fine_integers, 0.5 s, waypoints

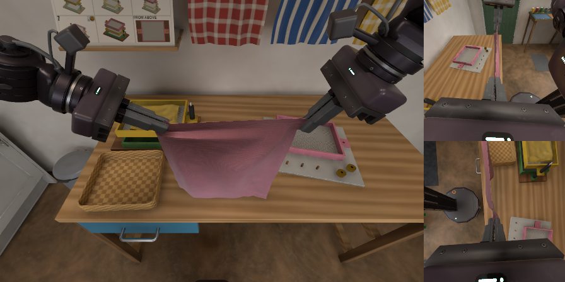R 389 -177 366, 11 36 -93, 99 0 11, 2. L 388 94 366, 6 -85 -53, -99 0 -12, 2. Base. Head 0 47. Camera 133 0 596, 68 0 -73, 0 -100 0
38934,-17683,36598,-20415,-20848,-5034,179,38752,9353,36587,15849,-16895,9979,210,0,0,0,-7,8198

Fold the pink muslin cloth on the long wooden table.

42313,-17263,32895,-20634,-21216,-4984,0,41977,9976,32796,15866,-17064,10218,0,-1,0,0,-5,8202
